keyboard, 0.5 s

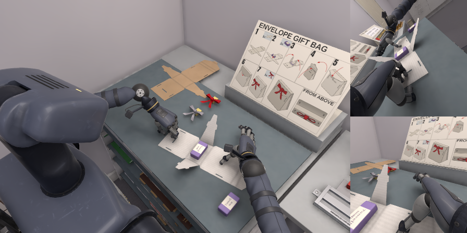R 156 823 615, -42 74 52, 55 -25 80, 96, tips 16 -37 106, 21 129 107, 4 131 108, -13 131 104, -31 124 85. L -88 841 687, 12 99 -8, -81 14 56, 16, tips 17 -25 107, 17 -69 108, 6 -43 74, -10 -40 66, -22 -39 60. Base. Camera 1652, -5 72 69, 100 7 0

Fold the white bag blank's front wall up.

R> a1 f1 L> d12 r30 s8 k7 l9
